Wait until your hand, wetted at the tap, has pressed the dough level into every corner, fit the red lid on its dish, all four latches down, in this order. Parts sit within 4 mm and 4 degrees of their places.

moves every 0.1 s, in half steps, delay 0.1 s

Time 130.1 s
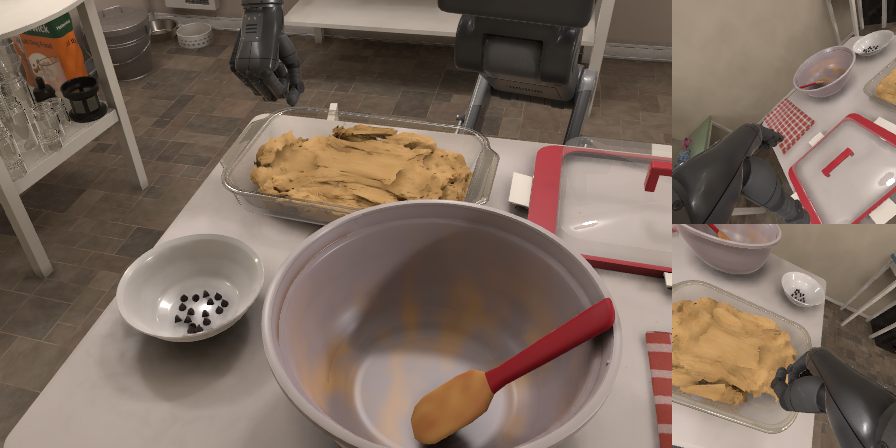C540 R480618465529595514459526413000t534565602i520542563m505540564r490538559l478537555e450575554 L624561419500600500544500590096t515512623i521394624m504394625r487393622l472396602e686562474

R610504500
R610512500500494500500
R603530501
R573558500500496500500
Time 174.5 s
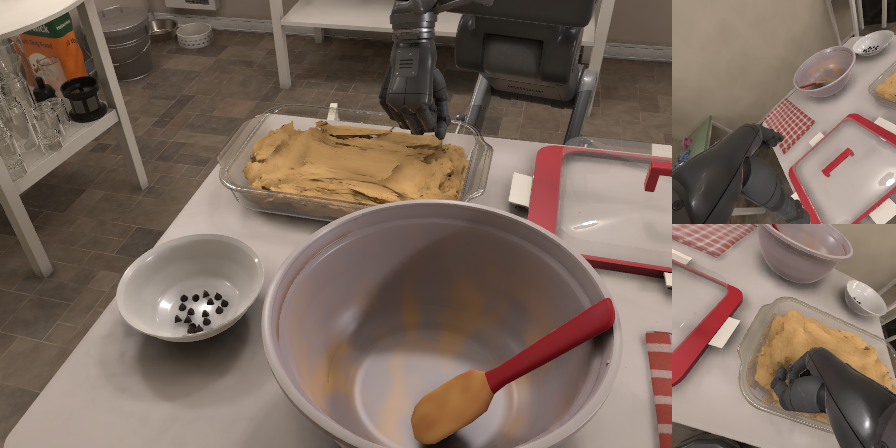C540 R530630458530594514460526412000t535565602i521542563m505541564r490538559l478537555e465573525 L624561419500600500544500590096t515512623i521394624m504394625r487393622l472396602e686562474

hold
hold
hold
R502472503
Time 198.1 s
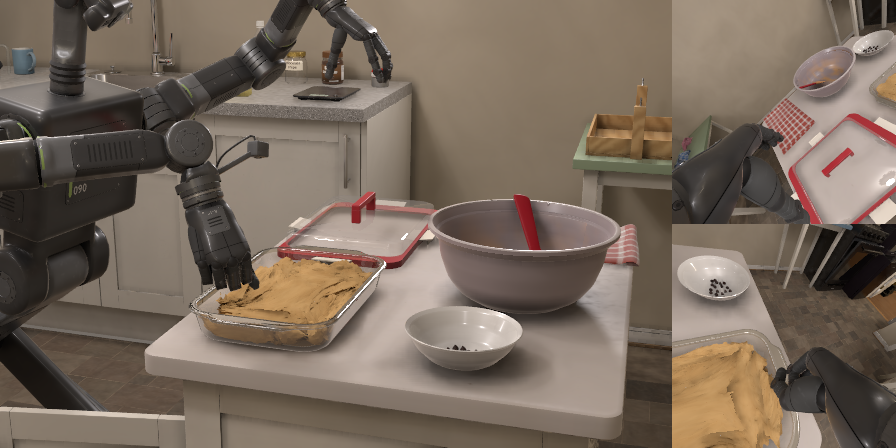C516 R466616584508594532543526413000t535565603i521542563m506540564r490537559l478537554e374567570 L512559742500600500411500545096t515512623i521394624m504394625r487393622l472396602e458559804

R492494476500460500500
R490494475502458499500
R490494475500458500500
R490494475500458500500
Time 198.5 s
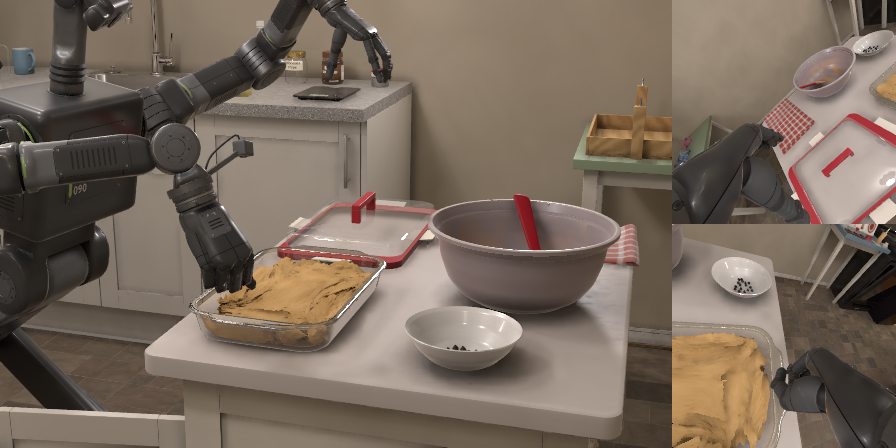C516 R464615580499594533564526428000t535565603i521542563m506540564r490537559l478537554e370569569 L512559742500600500411500545096t515512623i521394624m504394625r487393622l472396602e458559804

R493492478499458498500e492498499
R492492476500458497500e496502498
R492492476500462500500e497502500
R492496483500474500500
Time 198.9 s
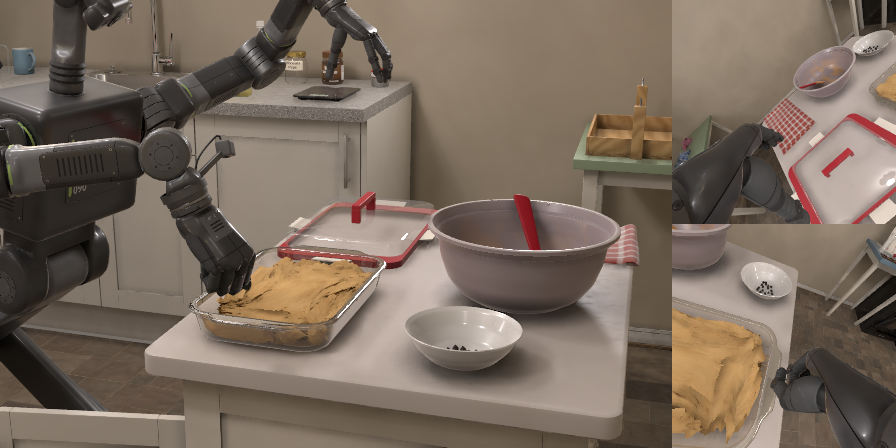C516 R462614575490595531582526449000t535565603i521542563m506540564r490537559l478537554e368570568 L512558742500600500411500545096t515512623i521394624m504394625r487393622l472396602e458559805

hold
hold
hold
hold
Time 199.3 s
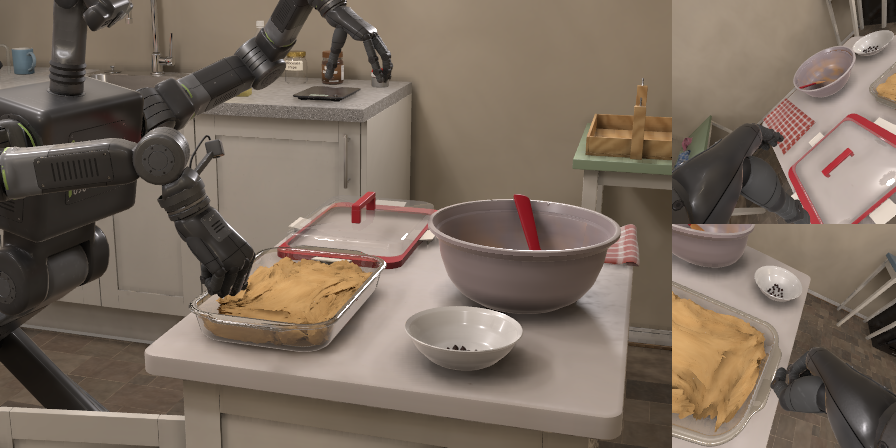C516 R462614573486595530587526459000t535565603i521542563m506540564r490537559l478537554e368570568 L512558742500600500411500545096t515512623i521394624m504394625r487393622l472396602e458559804

hold
hold
R497498502
hold
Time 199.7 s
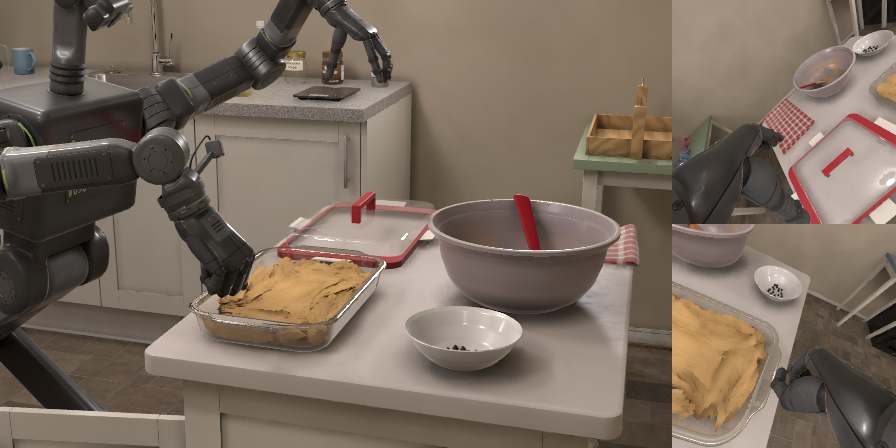C516 R462614573487595530587526458000t535565603i521542563m506540564r490537559l478537554e368570568 L512559742500600500411500545096t515512623i521394624m504394625r487393622l472396602e458559804

hold
hold
R529500531500504500500
R558504562500508500500
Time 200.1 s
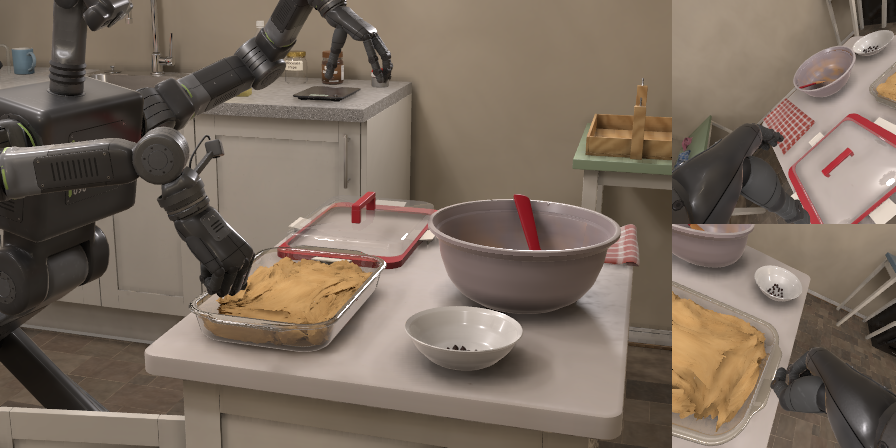C516 R461614573487595530587526458000t535565603i521542563m506540564r490537559l478537554e368570568 L512559742500600500411500545096t515512623i521394624m504394625r487393622l472396602e458559804

R577506584500510500500
R577504584500512500500
R576502583500512500500
R576504583500510500500
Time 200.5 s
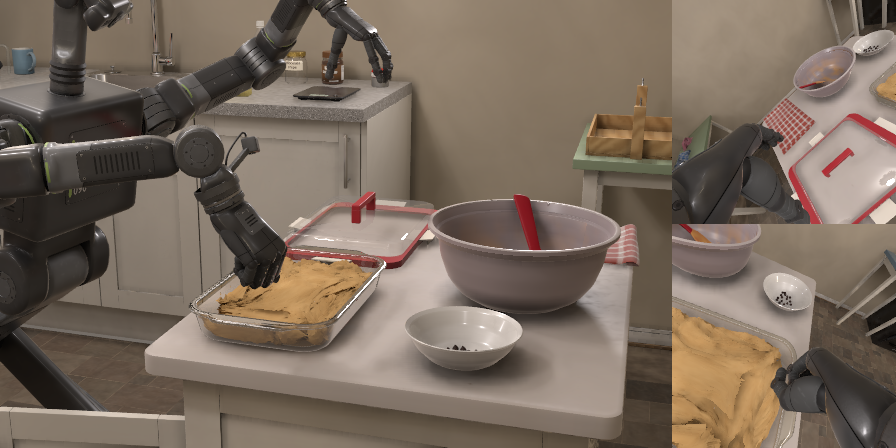C516 R474615586488594531584526453000t535565603i521542563m506540564r490537559l478537554e381569572 L512559742500600500411500545096t515512623i521394624m504394625r487393622l472396602e458559804

R574516579499510498500e583492545
R567532574499510498500
R547560552
R525586526502504499500
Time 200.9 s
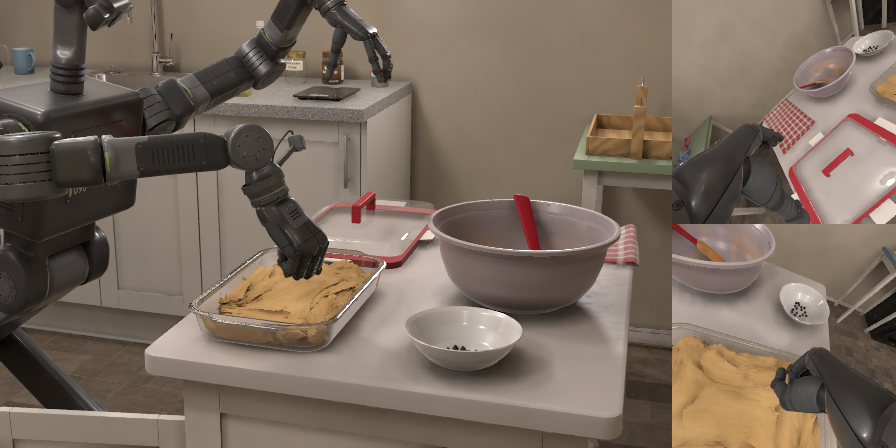C516 R489618602490595531581526447000t535565603i521542563m506540564r490537559l478537554e396568580 L512559742500600500411500545096t515512623i521394624m504394625r487393622l472396602e458559805

R504594502
R495584491
R492556483
R489542479
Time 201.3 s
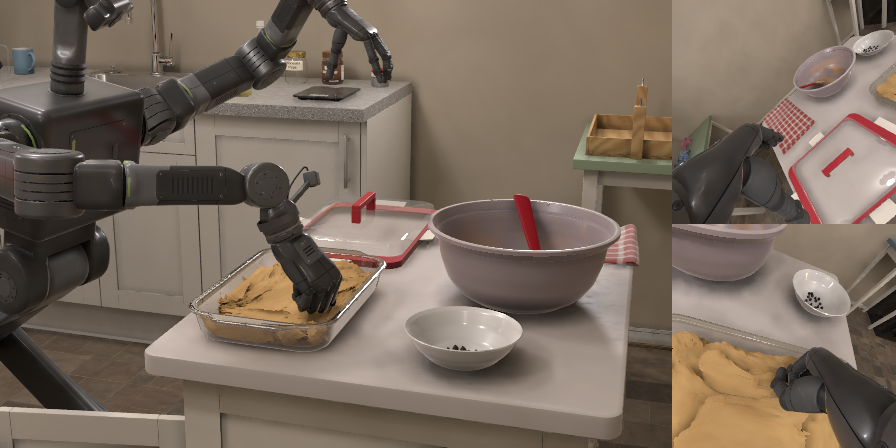C516 R493633604492594532580525446000t535565601i521542563m506540564r490537559l478537554e400575581 L512558742500600500411500545096t515512623i521394624m504394625r487393622l472396602e458559804

R489536473t498500503
R488534471t497500504
R488534471t497500505r500501500
R487534470t496500506
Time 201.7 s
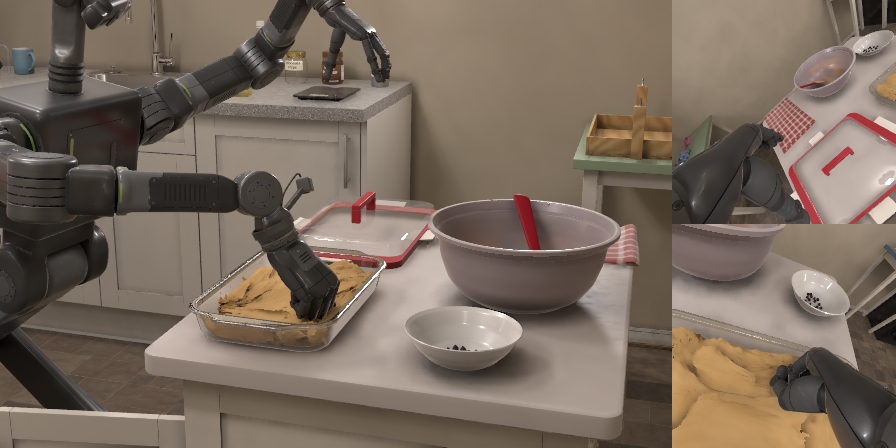C516 R492635603494595532582522447000t537566598i521542563m506540563r490537558l478537554e398577580 L511559743500600500411500545096t515512623i521394624m504394625r487393622l472396602e458559805

Rt495500507m500500501
R490524477t494499507
R490486480t493499507
R489444483500508510500r500500501
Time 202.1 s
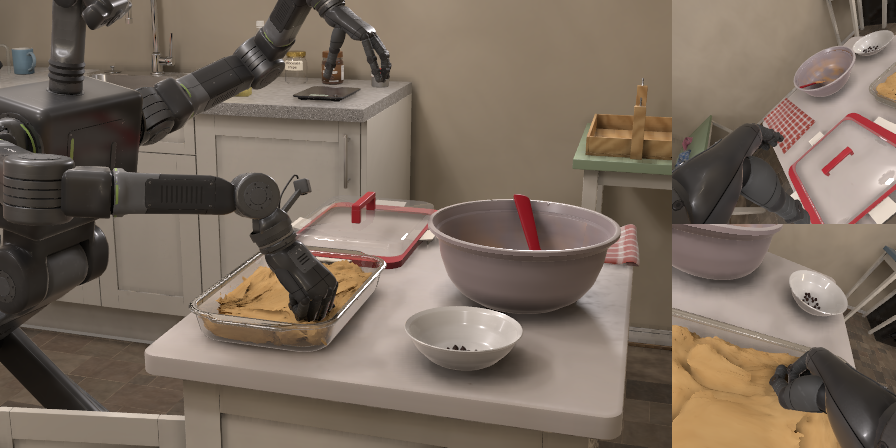C516 R492635601495595531582522447000t538567600i521542563m506540564r490538558l478537554e397577579 L511558743500600500411500545096t515512623i521394624m504394625r487393622l472396602e458559804

R491422489500520507500t492498505
R495420504502532503500t496499501
R497446510501540502500t501501497
R499470508500544503500t502502496e514470515
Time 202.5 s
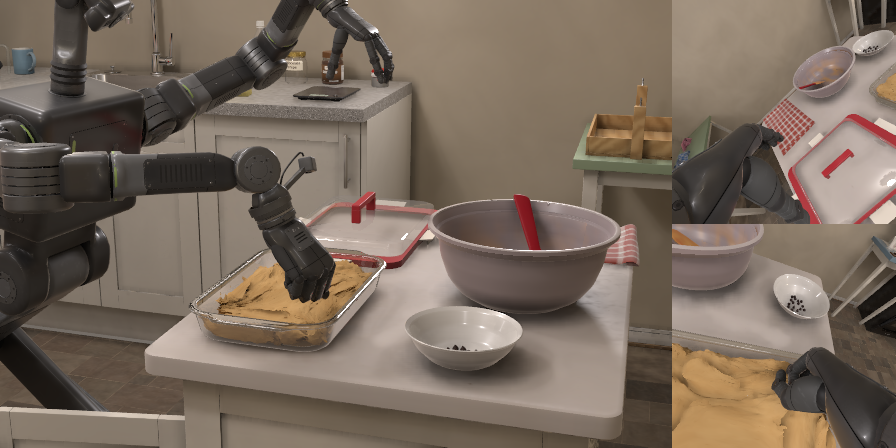C516 R491624599495594533575525439000t532564606i520542563m506540564r490538559l478537554e397571579 L512559741500600500411500545096t515512623i521394624m504394625r487393622l472396602e458559804

R500490503498544501500
R503494500500542500500t501501498
R502496499500542500500t500501498
R501496502500542500500
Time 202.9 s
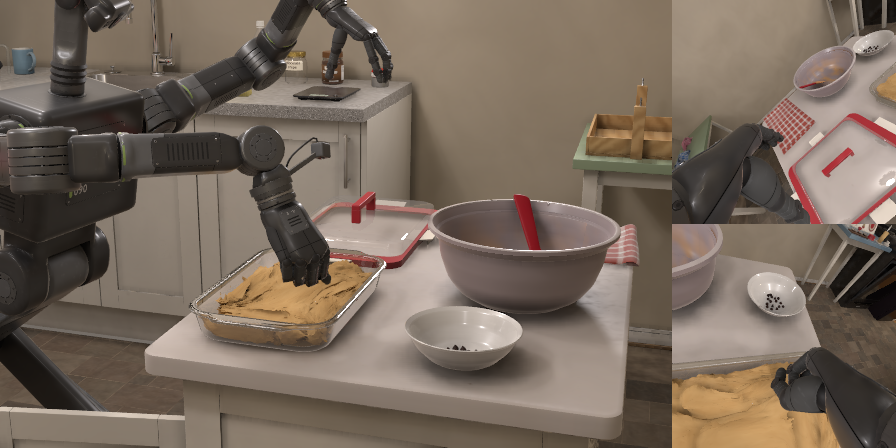C516 R492620600504594533554526420000t534565603i520542563m506540564r490538559l478537554e399567582 L512559742500600500411500545096t515512623i521394624m504394625r487393622l472396602e458560804

R500500503500544500500
R501502504500542500500
R501506502500542500500
R501512502500540500500
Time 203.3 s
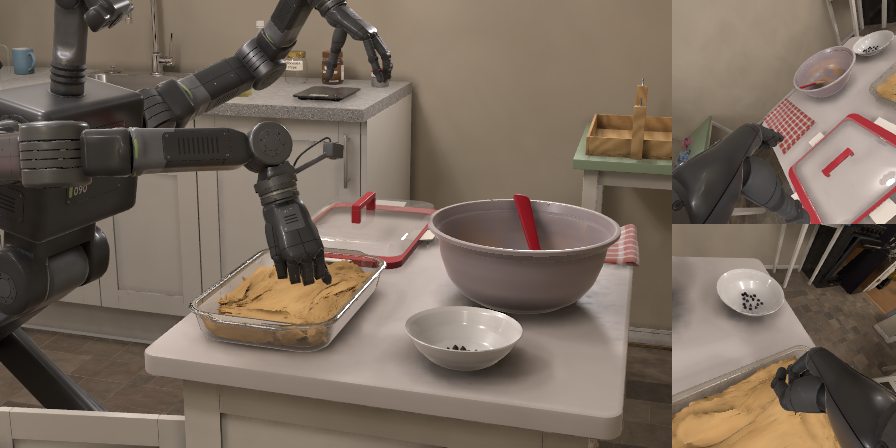C516 R493620601513594531529526408000t534565602i520542563m506540564r490538559l478537554e403565585 L512558742500600500411500545096t515512623i521394624m504394625r487393622l472396602e458560804

R501532502500538500500
R501556502500532500500
R496578495501520502500
R494586489
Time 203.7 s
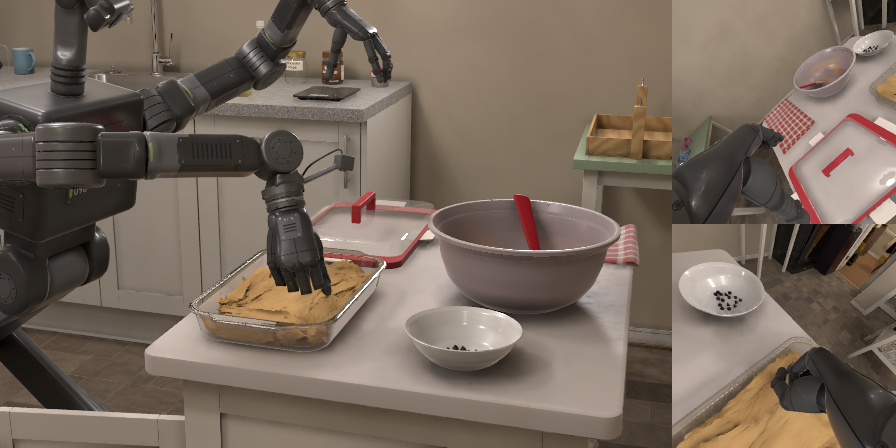C516 R494626601520594526505526404000t534565602i520542563m506540564r490538559l478537554e407567588 L512559742500600500411500545096t515512623i521394624m504394625r487393622l472396602e458560804

R494564482
R491540479
R490538475m500501501
R491536472502500503500
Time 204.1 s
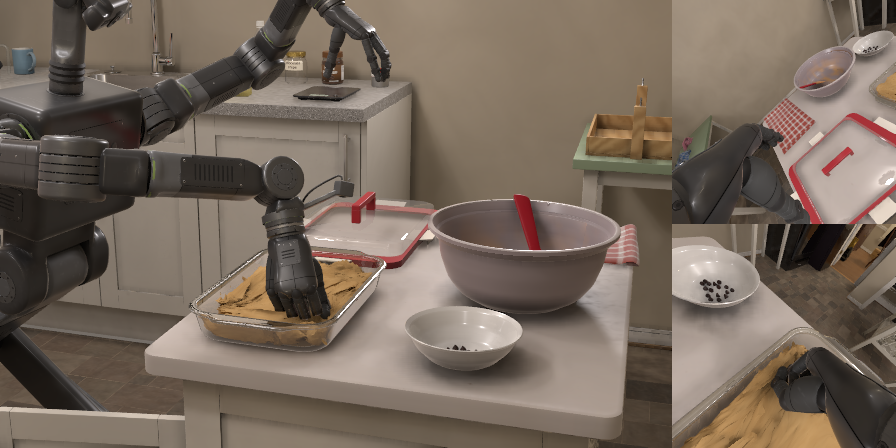C516 R493634600522594525502525403000t535565600i520542563m505539563r490537558l478537554e408572588 L511558743500600500411500545096t515512623i521394624m504394625r487393622l472396602e458559804

R491536472t499500502
R489536473m500502503
R490534475t499501503m500502504
R491526479m500503505
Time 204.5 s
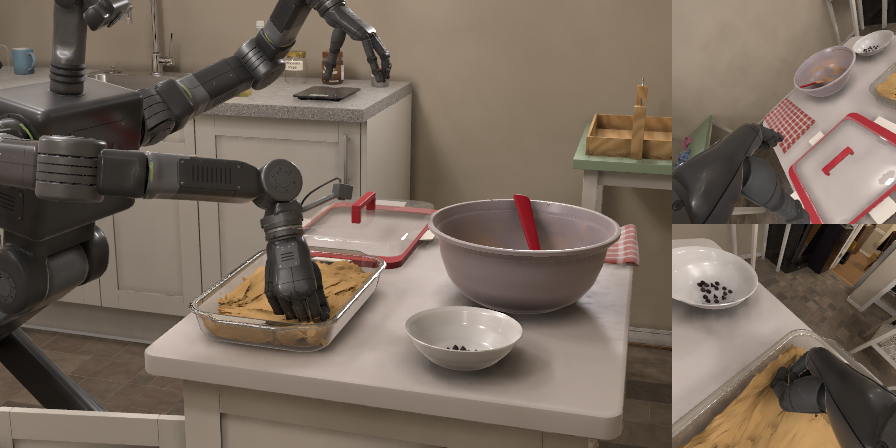C516 R493635598522595523503523403000t535564600i520542563m505539561r490537557l478537554e407572587 L511559743500600500411500545096t515512623i521394624m504394625r487393622l472396602e458559804

R493486480
R491448482m500503506r500502502
R493444485t498502501
R497460500t499501499m500499500r500501500
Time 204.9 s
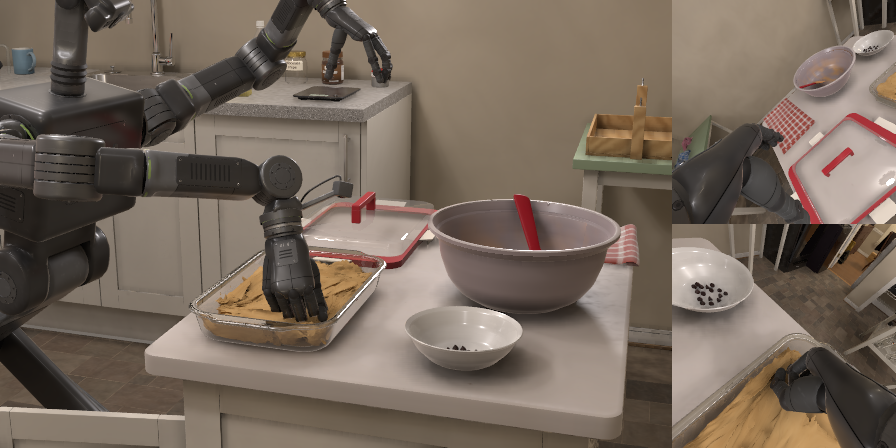C516 R492632595520595524501524403000t535564603i520542563m505541565r490538559l478537554e406571586 L512559742500600500411500545096t515512623i521394624m504394625r487393622l472396602e458559804

Rt500501498m500498498r500499500
Rm500498497
hold
Rm500500499
